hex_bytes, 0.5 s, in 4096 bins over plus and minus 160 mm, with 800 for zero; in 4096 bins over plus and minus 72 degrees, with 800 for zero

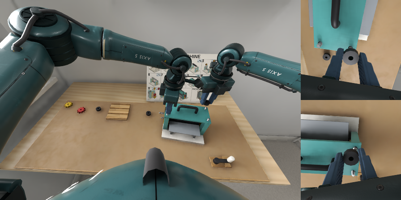R 253 359 352, -1 100 0, 99 1 11, 28. L 79 360 313, -1 100 1, -25 0 -97, 28. Base. Camera 539, 0 71 71, 100 0 0

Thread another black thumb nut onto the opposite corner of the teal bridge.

7C28598368057FB7D6FFF8017FF8138008007DBFF4800800800
